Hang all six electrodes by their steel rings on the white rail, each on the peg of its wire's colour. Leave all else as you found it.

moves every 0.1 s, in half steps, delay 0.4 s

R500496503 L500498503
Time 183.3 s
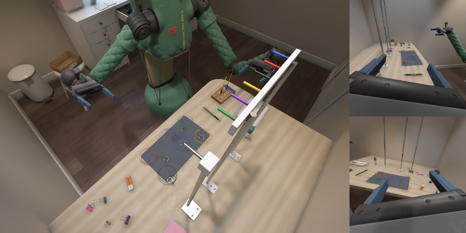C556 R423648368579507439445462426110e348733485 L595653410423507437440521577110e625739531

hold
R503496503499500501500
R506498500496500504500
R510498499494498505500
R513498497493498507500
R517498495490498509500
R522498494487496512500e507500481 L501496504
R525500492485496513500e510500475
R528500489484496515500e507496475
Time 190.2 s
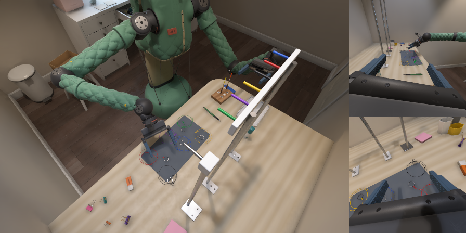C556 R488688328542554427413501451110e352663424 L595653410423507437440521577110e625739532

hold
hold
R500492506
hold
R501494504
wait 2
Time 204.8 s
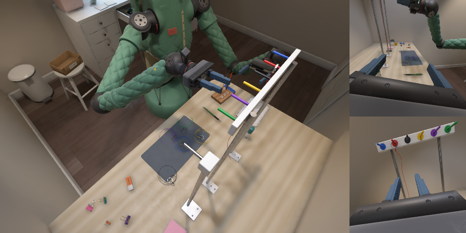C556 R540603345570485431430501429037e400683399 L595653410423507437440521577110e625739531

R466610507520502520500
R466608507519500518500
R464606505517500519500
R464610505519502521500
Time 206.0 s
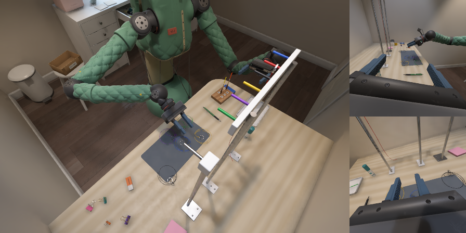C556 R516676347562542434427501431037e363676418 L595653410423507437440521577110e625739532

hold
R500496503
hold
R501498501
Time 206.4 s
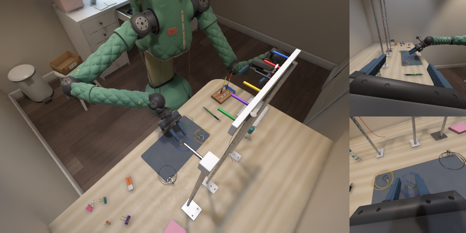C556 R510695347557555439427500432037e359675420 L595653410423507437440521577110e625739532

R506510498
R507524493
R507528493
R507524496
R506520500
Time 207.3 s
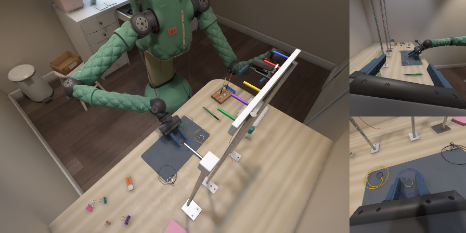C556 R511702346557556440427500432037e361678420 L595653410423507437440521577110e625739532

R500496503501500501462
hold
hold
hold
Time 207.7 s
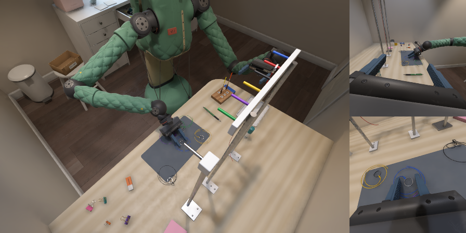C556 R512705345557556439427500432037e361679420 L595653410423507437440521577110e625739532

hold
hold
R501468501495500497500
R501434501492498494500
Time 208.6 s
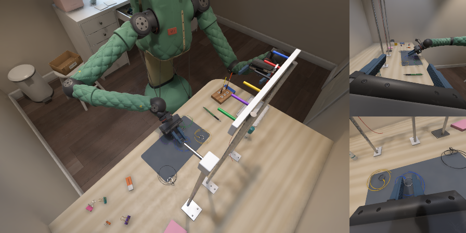C556 R512696345559552438428499431022e361678420 L595653410423507437440521577110e625739532

R524384506480492486500
R524382506480494486500e528512480
R522382504481494485500e534514478
R521382505480492486500e534510478
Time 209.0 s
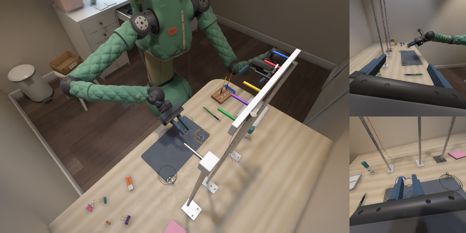C556 R516671345566537435431496427022e361673419 L595653410423507437440521577110e625739532

R522380507480492486500
R522380507481494488500
R524382506481494488500
R527384506480492486500
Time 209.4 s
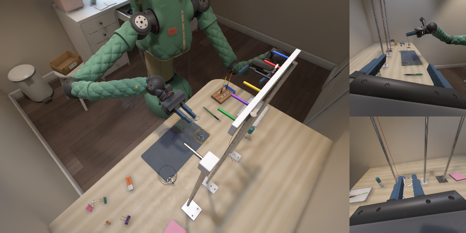C556 R520646346573521434434492425022e365673416 L595653410423507437440521577110e625739532

R529384509480492486500
R532384509480494486500
R536386511480494486500e575508460
R542388511480492486500e577510461
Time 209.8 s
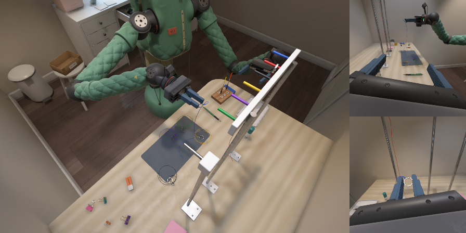C556 R525621347577504437437487423022e372673410 L595653410423507437440521577110e625739532

R546392510480492486500
R554394513480494486500
R564402515480494486500
R578416516480492486500e604494464
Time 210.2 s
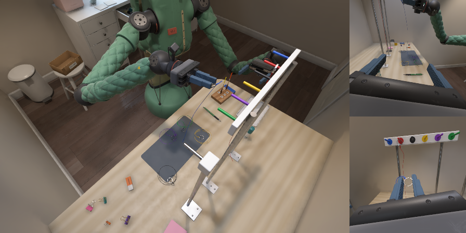C556 R533597348580487442440482422022e384672403 L595653410423507437440521577110e625739532

R584434516482494486500e594492470
R574460517486496491500e585500478
R556478515489496494500
R529492509
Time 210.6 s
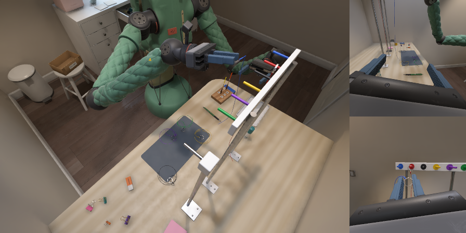C556 R546575350581471449442476422022e403670394 L595653410423507437440521577110e625739532

hold
hold
L500496503
hold
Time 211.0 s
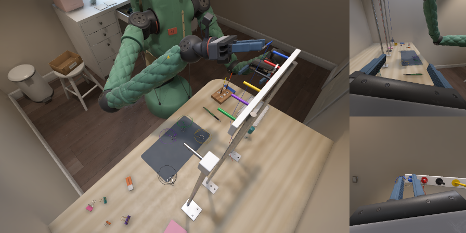C556 R560568352581461455443473422022e420669390 L595653410423507437440521577110e625739531

R503496503
L500498503
R503496503
hold
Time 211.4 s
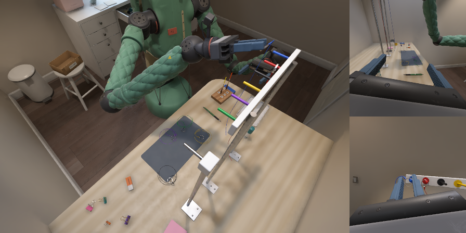C556 R561568353580461455443473422022e421670390 L595653410423507437440521577110e625739532

hold
hold
R510496496
R521498487e517490495
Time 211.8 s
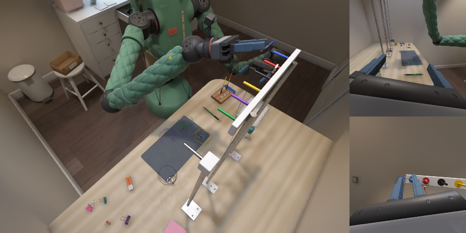C556 R561568352580461455443473422022e422670389 L595653410423507437440521577110e625739532

R525498480e512480495
R524496482e514484495
R522494483
R522498483
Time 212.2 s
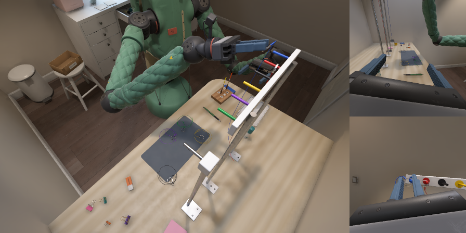C556 R562568351581461455443473422022e422669389 L595653410423507437440521577110e625739532

R521500484
R516504488500500500515
R509502495
hold
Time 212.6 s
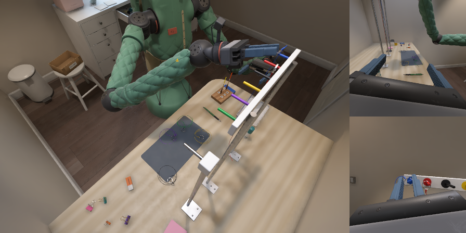C556 R568568346581461455444473422022e425665388 L595653410423507437440521577110e625739532

hold
hold
hold
hold
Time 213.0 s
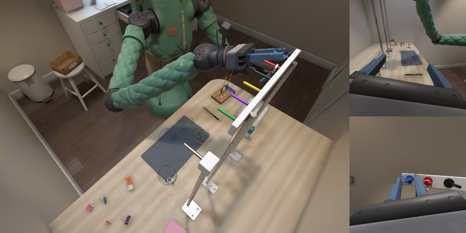C556 R570569344581461455444473422038e428665388 L595653410423507437440521577110e625739532

hold
hold
R482504519504504502500
R461514535508508503500
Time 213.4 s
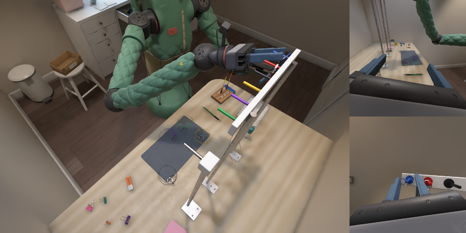C556 R570569344581461455444473422037e428665388 L595653410423507437440521577110e625739532

R445536544515512505500
R441560542521516505500e461546516 L500496503
R446578535522518507500e465550518
R453588526524518508500e468546518
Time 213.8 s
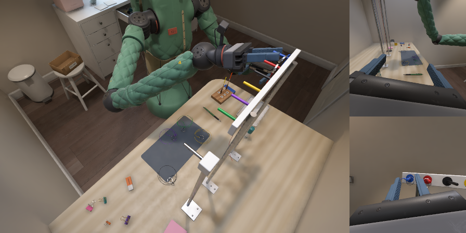C556 R568570346580463453442474423037e426666388 L595653410423507437440521577110e625739532

R456594520524520508500e463542519
R459598517524520508500e466538519
R461598516524520508500
R462598512524520508500
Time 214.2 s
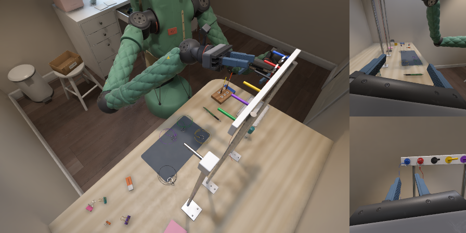C556 R555585354575475439434482427037e416674391 L595653410423507437440521577110e625739532

R464602511525520507500
R464602511525520507500
R464600513524518508500e479534519
R464600513524518508500
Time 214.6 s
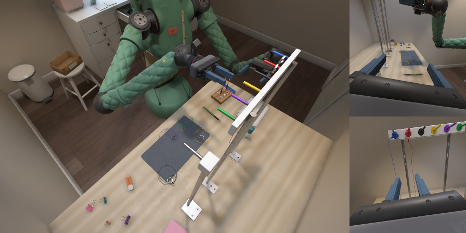C556 R546607357566491425425490435037e407681396 L595653410423507437440521577110e625739532

R464600513524520508500
R462602515524520508500
R464600513524520508500
R464598513524520508500
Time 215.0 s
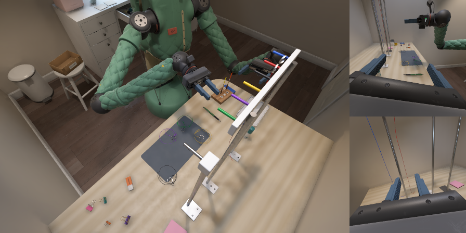C556 R538630359555509417417497445037e400687400 L595653410423507437440521577110e625739532

R462600515524520508500e489532518
R461602516524520508500
R464598516522518507500
R462600518525518507500
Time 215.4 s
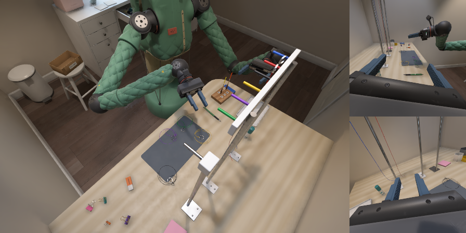C556 R530652361541527413410500457037e395692404 L595653410423507437440521577110e625739532

R462598518525520507500
R464594516522520507500
R472574514517514507500
R480550510511508503500e496522514
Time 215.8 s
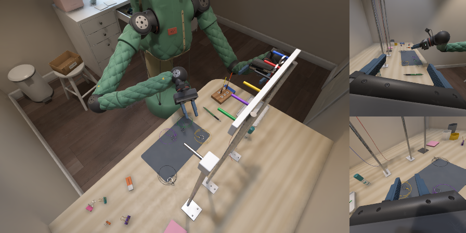C556 R521675364527544414404502471037e390697408 L595653410423507437440521577110e625739532

R490524506505504503500
hold
hold
hold
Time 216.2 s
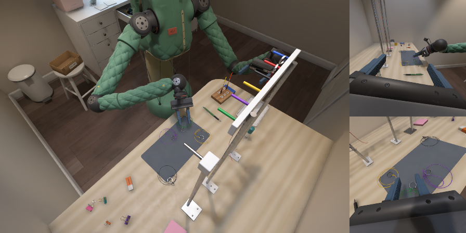C556 R514694366515557419402501482037e387701412 L595653410423507437440521577110e625739532

hold
hold
hold
R499498501
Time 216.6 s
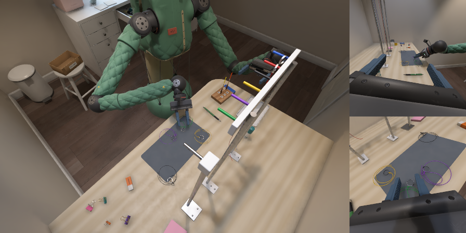C556 R513696367513558420401500484037e387703413 L595653410423507437440521577110e625739532

hold
R500496503
hold
hold
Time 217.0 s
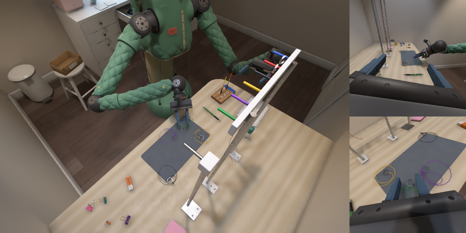C556 R513696367513558420401500484037e387703413 L595653410423507437440521577110e625739532

hold
hold
hold
hold
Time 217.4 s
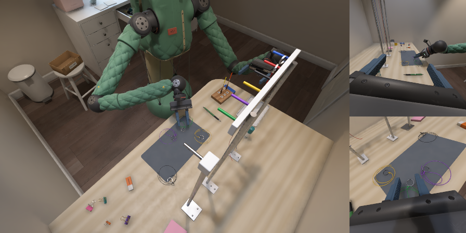C556 R513696367513558420401500484037e386703413 L595653410423507437440521577110e625739532

hold
R502512496
R502526490
R499530490
